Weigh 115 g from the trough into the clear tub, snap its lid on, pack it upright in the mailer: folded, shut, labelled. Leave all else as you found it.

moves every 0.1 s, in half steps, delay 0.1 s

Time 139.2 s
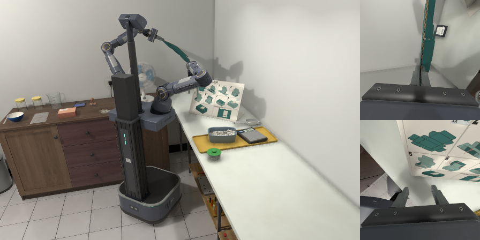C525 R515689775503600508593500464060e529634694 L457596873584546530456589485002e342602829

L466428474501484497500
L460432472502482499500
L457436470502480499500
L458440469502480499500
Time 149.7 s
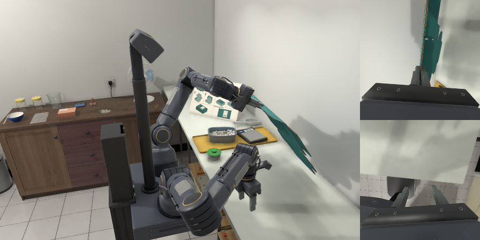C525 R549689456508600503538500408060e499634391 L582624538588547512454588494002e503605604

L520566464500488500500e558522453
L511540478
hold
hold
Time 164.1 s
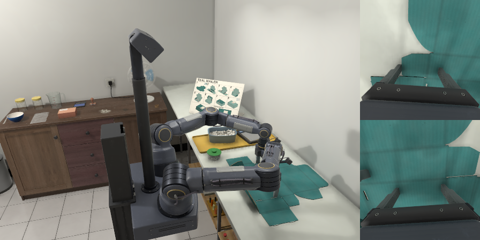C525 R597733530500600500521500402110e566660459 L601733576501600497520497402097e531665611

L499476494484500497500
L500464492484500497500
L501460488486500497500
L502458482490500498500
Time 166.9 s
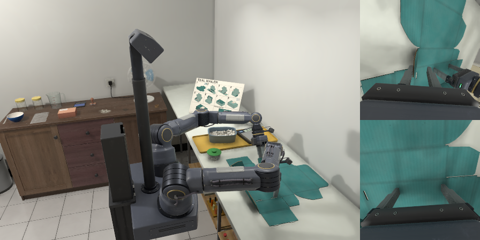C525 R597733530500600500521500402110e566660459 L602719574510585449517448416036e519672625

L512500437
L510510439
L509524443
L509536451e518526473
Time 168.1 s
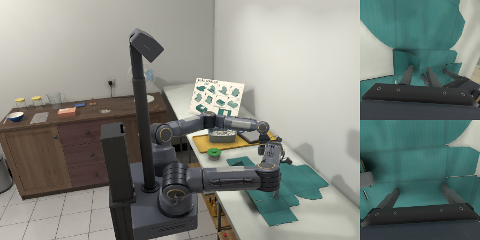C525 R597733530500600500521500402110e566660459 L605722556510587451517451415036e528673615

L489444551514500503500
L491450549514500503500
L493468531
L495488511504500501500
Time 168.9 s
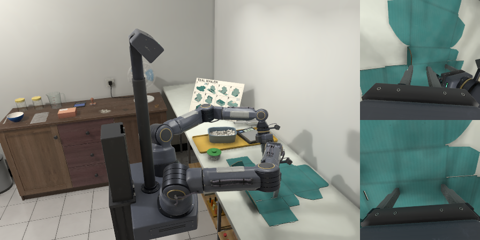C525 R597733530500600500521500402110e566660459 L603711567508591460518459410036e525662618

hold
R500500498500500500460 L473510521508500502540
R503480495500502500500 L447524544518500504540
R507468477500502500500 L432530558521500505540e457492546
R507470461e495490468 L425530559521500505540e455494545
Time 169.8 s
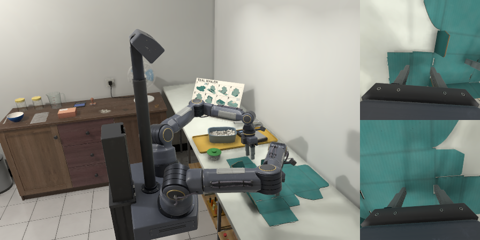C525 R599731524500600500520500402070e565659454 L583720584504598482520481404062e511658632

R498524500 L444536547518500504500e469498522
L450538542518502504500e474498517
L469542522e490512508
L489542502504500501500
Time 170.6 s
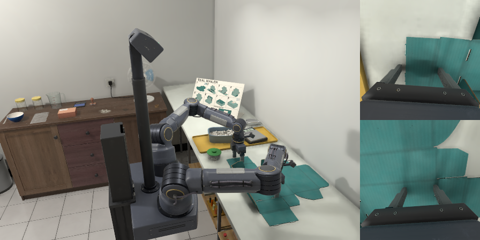C525 R599733524500600500520500402070e566660455 L570733594501600497520497402096e505659636

hold
L502500490
hold
hold
L501486494490500498500
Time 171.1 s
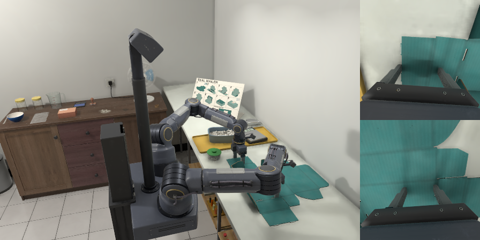C525 R599733524500600500520500402070e566660455 L571733591501600497519497402096e506659635

L501472494484500497500
L500460492484500497500e481502512
L501456486486500497500e486494507
L502456480e496488501
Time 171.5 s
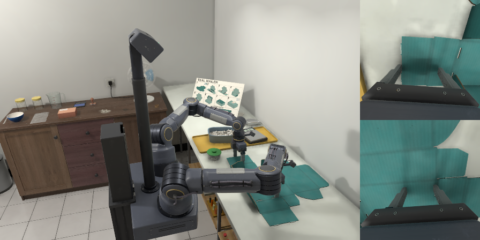C525 R599733524500600500520500402070e566660455 L571729591502600490520490402096e503659637

L506456475494502499500
L507460469494502499500
L506468464
L507474461
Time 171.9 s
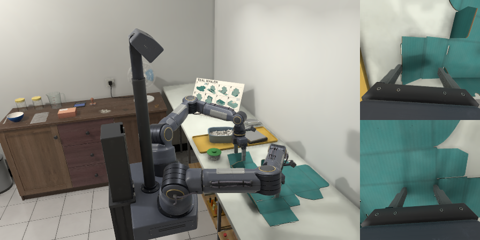C525 R599733524501600500520500402070e566660454 L571721589503599487519487403096e504655636

L505478466496500499460
L499484506486500497460e480514514
L489492551477500495460e445530537
L483518578473500494500e426544545
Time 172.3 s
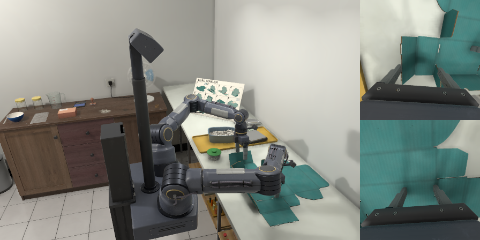C525 R599733524501600500520500402070e566660455 L572716584503599483519483403096e504654636

L483544574473500494460e434562537
L490564555472500496462
L493568531473500494500
L498544500469500493500
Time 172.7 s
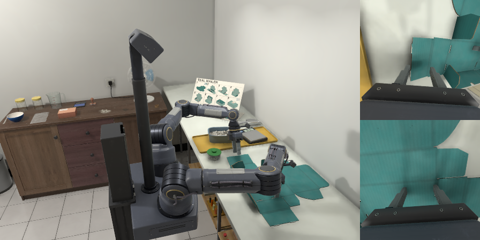C525 R599733524501600500520500402070e565660454 L569724599507593464518463409045e491666644

L503512476467500493500
L505486477479500495500
L501476488e498508500
L501462488498500500500
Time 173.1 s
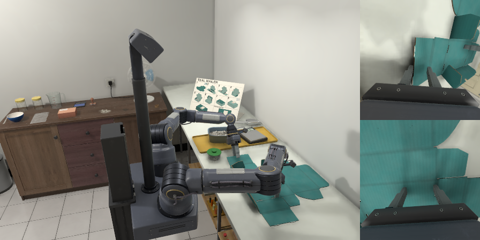C525 R599733524501600500520500402070e566660455 L570729598511583446516445418036e486676644

L503456478498500500500
L506466464496500499500
L507482459496500499486
L507474459504500501500
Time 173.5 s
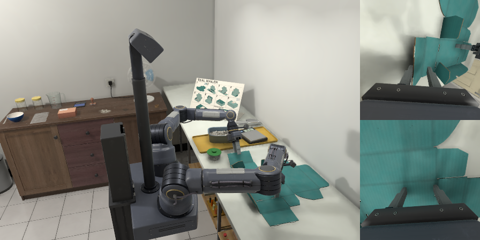C525 R599733524501600500520500402070e566660455 L570721593512582444516443420036e487674644

L507458461514500503500e528458492
L507448461520500504500e536450487
L507450459518500504500
L510454453518500504500
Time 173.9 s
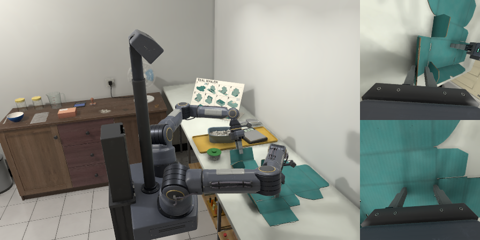C525 R599733524501600500520500402070e565660455 L572716587511585448517447417023e493667643

L509464451520500504500
L510468447522500503500
L510472445524500503500
L511480441518500504500e554470459
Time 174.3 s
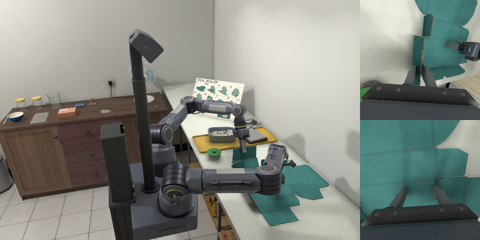C525 R599733524501600500520500402070e566660455 L574706576508593463518462409022e502655637

L512486437510500502500e550488462
L510494437
L510496439498500500500
L507498459496500499500
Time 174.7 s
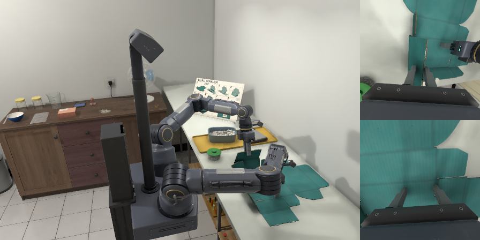C525 R599733524501600500520500402070e566660455 L576703563506596472519471406022e513650629

L503500488498500500500
L493500531506500501500
L486500564512500503500e473492521
L483496578514500503500e469486522
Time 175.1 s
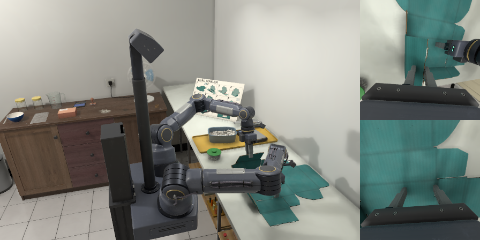C525 R599733524501600500520500402070e566660455 L577703560506596472519472406022e514649627

L483490578516500503500e469484520
L485476575516500503500
L485468566514500503500
L490476543510500502500
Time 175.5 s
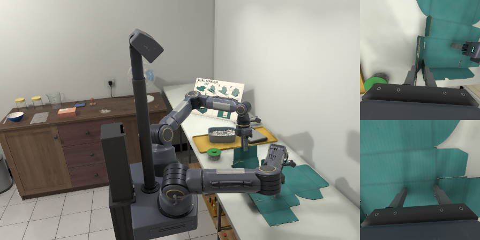C525 R599733524501600500520500402070e565660455 L574701576503598482519482404022e508645631

hold
L500498500
hold
hold
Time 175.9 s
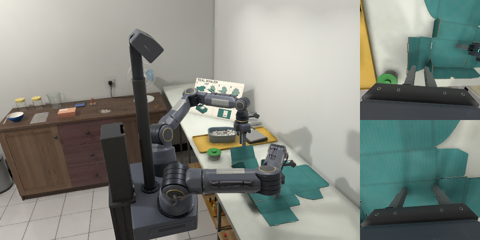C525 R599733524501600500520500402070e566660455 L573697582502599486519486403022e505642632

hold
hold
L500500498
hold
L498500498
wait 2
R497486497500502502460
R495452495500502502460 L501498494500500500540
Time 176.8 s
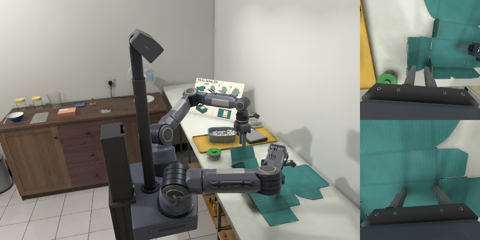C525 R599733524500600500520500402070e566660455 L573698582502599486519486403022e505642632

R492422488500500498460e492458482 L505496466506500499540
R480416479e490458473 L511494435510500500540
R464444469501500496500 L516494418512500503540
R448472466502500492460 L518496420512500503540e565498441
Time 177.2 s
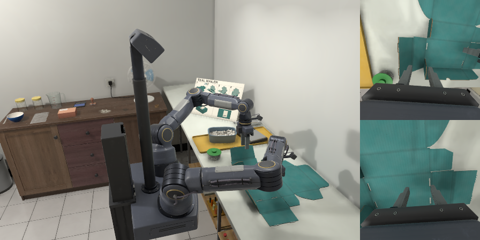C525 R597719521501600500519500402048e564652451 L575697573502600491519491402048e510641628

R435486463502500490460 L518496420514500501540
R429488461503500488500 L517504424512500501540
R418488455503500486500e467468435 L512538437508500502500
R412488452503500486500e463470436 L507576459e534542475
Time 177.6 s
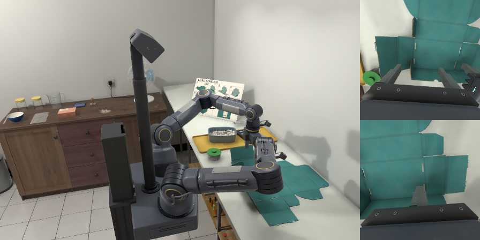C525 R583716513509600502519500402000e559645439 L579698557500600500519500402106e523639614

R412490454503500486500e462468442 L505598468e528556484
R419492457503500486500e461468452 L505600468e528556484
R421492458503500488500e462468459 L504600466e526556477
R431498462503500488500e465476463 L505592468e523554479
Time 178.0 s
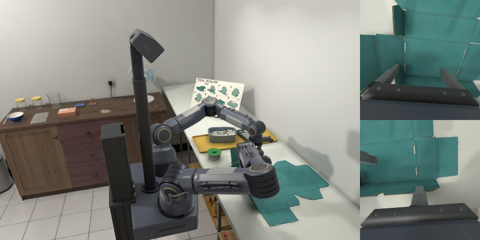C525 R566714503520598504519500402000e551637426 L581718549499600500520500402110e530649609

R462528469506500491500e479508465 L502572482
R494560474509500496500e492542461 L499550494
R513570478513500499500 L500538500
R523556481513500497500 L498532500
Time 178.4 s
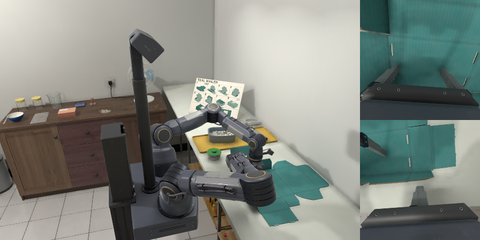C525 R560721497525596509519504402000e545638418 L581732546500600500519500402110e533658606

R545520483511500496500 L498522502
R565482494507500497500
R572466518507500497500e503498507
R562470543507500497500e523508526
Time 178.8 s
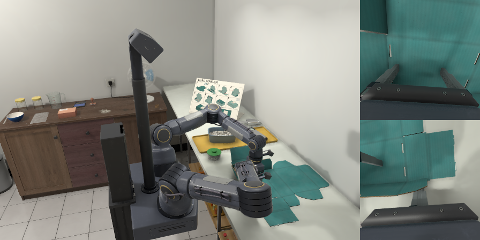C525 R570724494527595516519511402000e542643412 L581733546500600500520500402110e534658606

R546478568507500497500e540514542
R525488579507502497500e546516551
R500502582509502498500e544520553
R477512577509500498500e538522551
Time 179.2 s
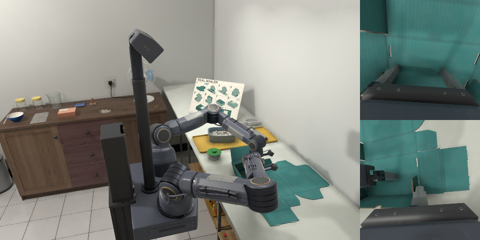C525 R578721508528594520519516403000e549646420 L582733546500600500520500402110e534659606

R455520562509500498500e530524541
R447524545507500497500e524526532
R466516523e513514515
R487500505502500498500
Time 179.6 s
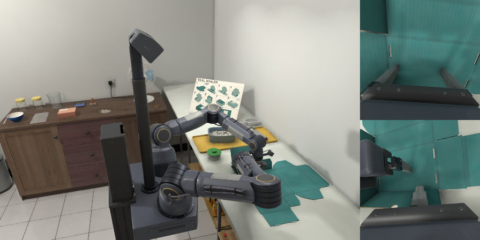C525 R570725520529592525519520404000e556650429 L582733546500600500520500402110e534658605

R496466489
R497434477
R498418471e463442465
R505424470498500502540e464454467
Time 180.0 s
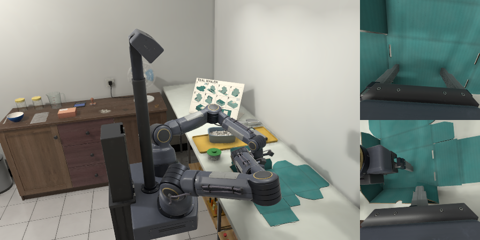C525 R569718518530592526519521404000e554645427 L582733546500600500520500402110e534659606

R536466477494498507540e487488487
R571510487491498514540e512518509
R589534487488498518540e527536525
R589536487486498517540e530538531
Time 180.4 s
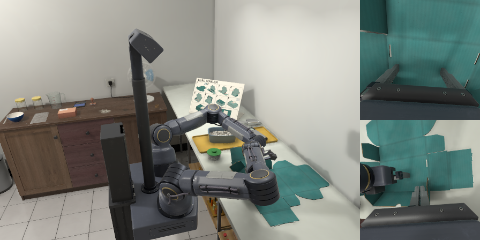C525 R579711513523595522518518403009e551642424 L582733546500600500520500402110e534659605

R593536486486498517540e534540542
R597538487486498517540e536542551
R589538487486498515540e533538555
R583540488486498515536e532540560
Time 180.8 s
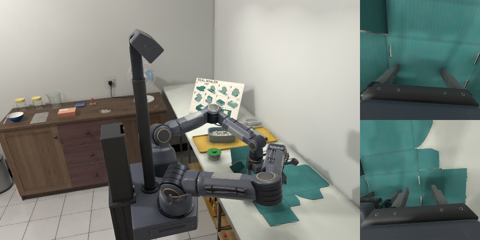C525 R599719510510599512518510402067e557650432 L582733546500600500520500402110e534659606

R576540488489498514500
R572544489489498512500
R546546496492498506500
R517544506
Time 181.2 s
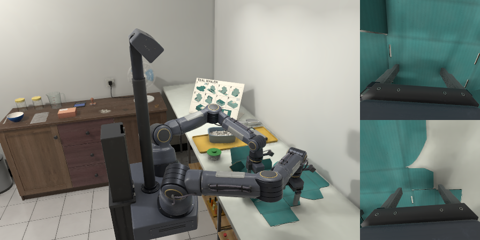C525 R614729507499600505519505402096e563658445 L582733546500600500520500402110e534658606

R500526510
R497508514
hold
R497500505
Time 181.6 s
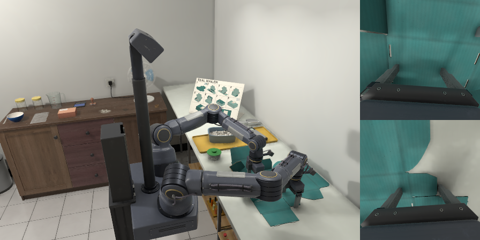C525 R615733509499600504520504402096e565662449 L582733546500600500520500402110e534658606

hold
hold
R498500508
R497500514
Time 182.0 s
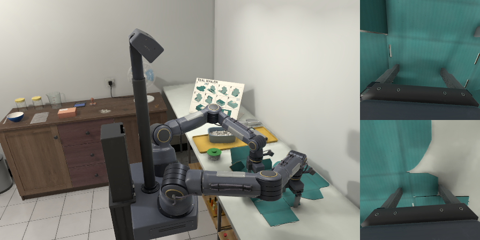C525 R615733510500600503520503402096e565661449 L582733546500600500520500402110e534658606

R497498514
R495498511
hold
hold
R494488509510500502500e498508489
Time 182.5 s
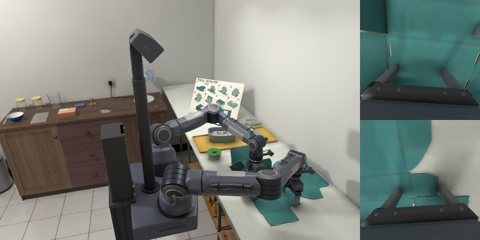C525 R615733510500600503520503402096e565661450 L582733546500600500520500402110e533658606

R496476509516500503500e496506481
R495466511516500503500e494498480
R495460513514500503500e498492489
R494458519512500503500e499490496
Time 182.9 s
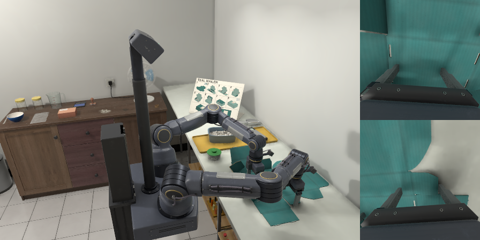C525 R615730511499600509520509402096e564661447 L582733546500600500520500402110e533659606

R492460525e499486504
R491462531508500502500e502488511
R491466529510500502460e503496507
R496472499518500504460
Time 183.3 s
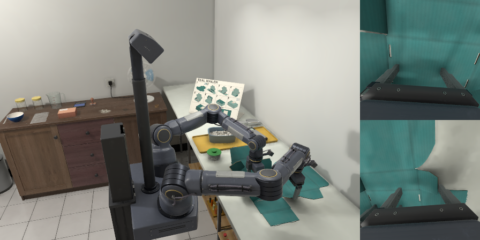C525 R614721514498599514519514403096e564658447 L582733546500600500520500402110e533659606

R504482462527500506460
R513512431533502507460
R514544429537500508460
R509562449538500506473
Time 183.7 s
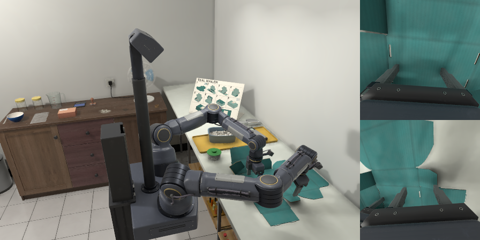C525 R615718508494595530518531407063e561661438 L582733546500600500520500402110e534658606

R503556476534500505500e481576465
R497534505523500505500e489554487
R494508525516500504500e499530504
R495488523508500502500
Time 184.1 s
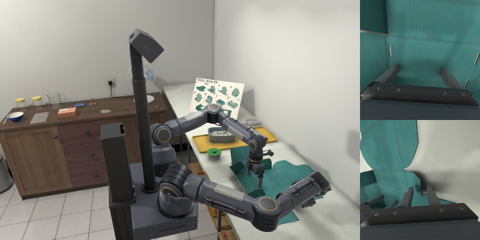C525 R616730502490585552517553417036e557675429 L582733546500600500520500402110e533658606

R495476511
R496464509
R496458520
R495458534496500499500
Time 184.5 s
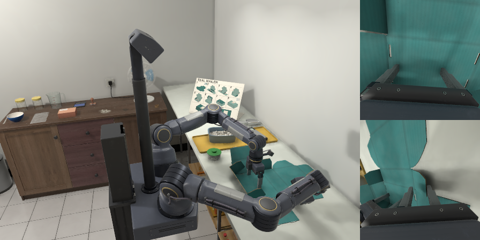C525 R616725505489583554516556418036e557674429 L582733546500600500520500402110e534659606

R490464545492500498500
R487474557490500498500e515482534
R486488561492500498500e516492538
R486502562
